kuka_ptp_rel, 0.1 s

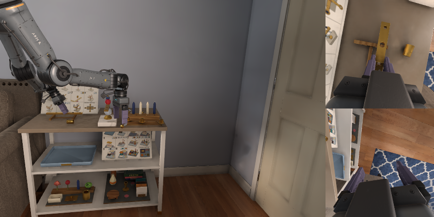R joints 25 -10 -21 60 -3 -86 26, 533 -34 879, 0 0 -100, 0 -100 0, 94. L joints 16 3 77 65 -41 -72 -62, 376 536 799, 40 -19 -89, -42 -91 1, 26. Torso joints 590. Base. Camera 51 -1058 1225, 58 78 -24, 81 -59 5

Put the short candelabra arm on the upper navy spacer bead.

R: PTP_REL {A1 -0.10, A2 0.06, A3 0.00, A4 0.15, A5 -0.01, A6 -0.06, A7 -0.01}
L: PTP_REL {A1 1.12, A2 -1.34, A3 -1.55, A4 2.42, A5 0.26, A6 -1.89, A7 1.70}
L: GRIP(14.8)
